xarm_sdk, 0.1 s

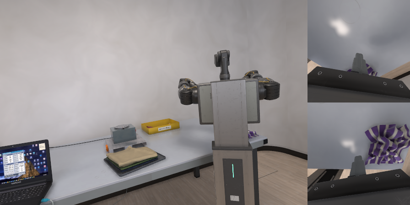R 322 -43 126, 4 6 -100, 79 -62 0, 0. L 427 84 126, -2 -7 -100, 95 -31 0, 0. Base. Camera -1230 79 545, 94 32 -12, 31 -95 -11
right.set_servo_cartesian([322.2, -43.3, 126.2, -179.9, -4.1, 52.0])
right.set_gripper_position(0)
left.set_servo_cartesian([427.2, 84.3, 126.2, -179.9, 4.0, 71.9])
left.set_gripper_position(0)
base.move(0.0, 0.0, 0.0)

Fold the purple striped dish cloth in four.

right.set_servo_cartesian([322.3, -42.5, 126.1, -179.9, -4.1, 52.0])
left.set_servo_cartesian([427.4, 85.0, 126.1, -179.9, 4.0, 71.9])
base.move(-14.4, 0.6, -5.3)
